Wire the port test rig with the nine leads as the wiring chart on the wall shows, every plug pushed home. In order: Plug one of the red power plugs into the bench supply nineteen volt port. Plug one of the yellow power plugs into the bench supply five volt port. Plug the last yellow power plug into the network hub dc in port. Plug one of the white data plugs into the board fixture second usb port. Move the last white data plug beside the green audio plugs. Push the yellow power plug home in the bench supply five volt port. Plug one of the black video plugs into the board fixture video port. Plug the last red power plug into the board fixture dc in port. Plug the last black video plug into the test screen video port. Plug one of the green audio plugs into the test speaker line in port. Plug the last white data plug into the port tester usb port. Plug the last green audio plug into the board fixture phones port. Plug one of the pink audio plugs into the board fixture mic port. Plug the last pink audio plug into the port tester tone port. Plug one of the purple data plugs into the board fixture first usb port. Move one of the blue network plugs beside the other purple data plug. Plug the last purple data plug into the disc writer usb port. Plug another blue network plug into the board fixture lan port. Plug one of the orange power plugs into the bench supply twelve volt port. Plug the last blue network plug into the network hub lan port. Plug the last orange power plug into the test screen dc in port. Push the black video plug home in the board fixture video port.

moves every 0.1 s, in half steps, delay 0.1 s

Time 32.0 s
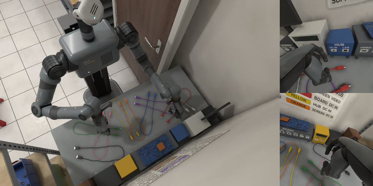C568 R471783302518598509513507401011t518527608i526565609m506544574r487540567e375770325 L584821334472592472414489550009t517472608i526436608m506456574r487460566e523786430

Ri500501500 L480528473
L482528474
L485528479
L486526482500498500500
L491524486
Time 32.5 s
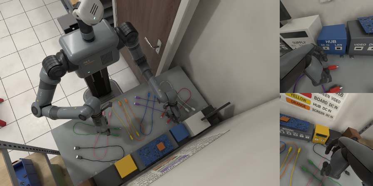C568 R471783302518598509513507401013t517526608i526566609m506544575r487540567e375770325 L579829327472592472414489550010t517472608i526435609m506456575r487460567e521787426

L495524492
L495522496
L498520499
L500514500
L500506500
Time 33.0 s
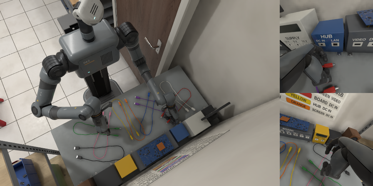C568 R471783302518598509513507401013t517526608i526566609m506544575r487540567e375770325 L578835326472592472414489549010t517472608i526435609m506456575r487460567e519788425

hold
hold
Lt500495500i500504501
hold
Li500505500
Li499506500
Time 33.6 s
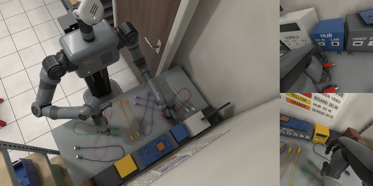C568 R471783302518598509513507401013t517526608i526566609m506544575r487540567e375770325 L578835325473592472414489549004t517468608i525438609m506456575r487460567e519788425

Li500506500
Lt500499500i500505500
Lt501497498i500504497m500500499r500500499
Lt502486492i499513490m500500497r500500497
Lt504477485i498521483
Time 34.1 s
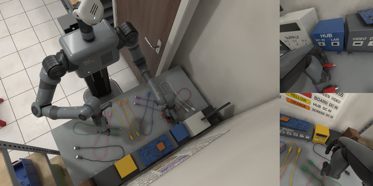C568 R471783302518598509513507401013t517526608i526566609m506544575r487540567e375770325 L578835326473592472414489549001t517467607i525444609m506456575r487460567e519788425

Lt504475484i498523481m500500497r500500497
Lt505473484i498525481m500500497r500500497
Li498525480m500500497r500500497
Lm500500497r500500497
Lt505473482m500500497r500500497
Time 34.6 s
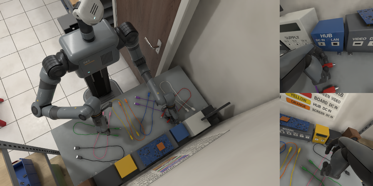C568 R471783302518598509513507401013t517526608i526566609m506544575r487540567e375770325 L578835326473592472414489549000t517466608i525444610m506456570r487460562e519788425

hold
L500490500m500500497r500499497
L500472500
L503460503500486500500i498525478m500500497
L503462508500464500500m500499498r500499499e487504501
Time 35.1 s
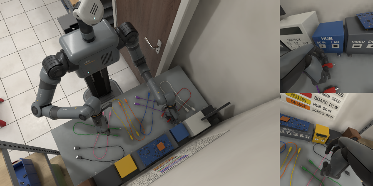C568 R471783302518598509513507401013t517526608i526566609m506544575r487540567e375770325 L579831326473592472413489548000t517466608i525444610m506456566r487459558e519788425

L506470511500448500500e488502504
L515476517501444498500e497500503
L524482522501444498500e507498503
L530488527500444500500e508498497
L530494527500444500500e501500485
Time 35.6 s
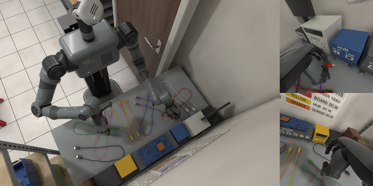C568 R471783302518598509513507401013t517526608i526566609m506544575r487540567e375769325 L583824330490592463401490501000t516466607i525444610m506455564r487458557e518788425

L530496527501444498500e508496484
L527498523501444498500e509496478
L526500523500444500500e513494473
L521500519500444500500e517492468
L520500516501444498500e523488464
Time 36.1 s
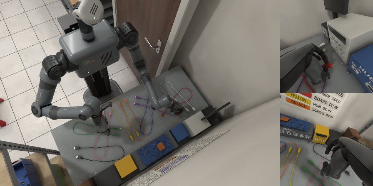C568 R471783302518598509513507401013t517526608i526566609m506544575r487540567e375770325 L592823337511592464414491450000t516466607i525444610m506455564r487458557e520787420

L513500509500458500500e522488472
L507500505502480501500e514492486
hold
hold
hold
